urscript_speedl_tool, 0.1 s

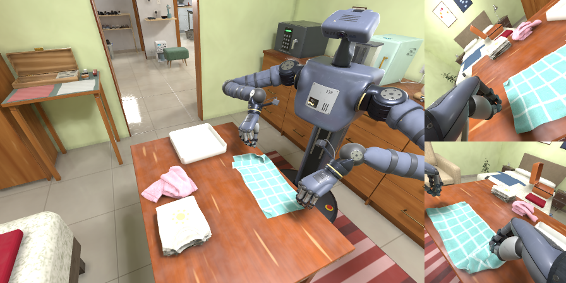R 189 575 748, 24 94 -26, -71 -1 -70, 0, tips 15 43 124, 21 51 126, 4 49 125, -13 51 122, -28 53 109. L 313 600 463, -13 99 -3, 92 13 37, 0, tips 15 -40 125, 21 -51 126, 4 -51 125, -13 -51 122, -28 -53 110. Base. Camera 679, 0 60 80, 100 0 0

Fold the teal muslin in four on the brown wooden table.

speedl(in_tool([0.008, 0.010, -0.003, 0.19, -0.22, -0.40]), a=5) # right
rq_move(255) # right
set_thumb([-0.006, -0.042, 0.014]) # right
set_index([0.004, 0.018, 0.008]) # right
set_middle([0.000, 0.000, 0.000]) # right
set_ring([0.000, 0.000, 0.000]) # right
set_little([0.000, 0.000, 0.000]) # right
speedl(in_tool([0.023, -0.047, 0.001, -0.11, -0.08, 0.02]), a=5) # left
rq_move(255) # left
set_thumb([0.009, -0.080, -0.033]) # left
set_index([-0.005, 0.045, -0.019]) # left
set_middle([0.000, 0.025, -0.010]) # left
set_ring([0.000, 0.000, 0.000]) # left
set_little([0.000, 0.000, 0.000]) # left
set_base([0.000, 0.000, 0.00])
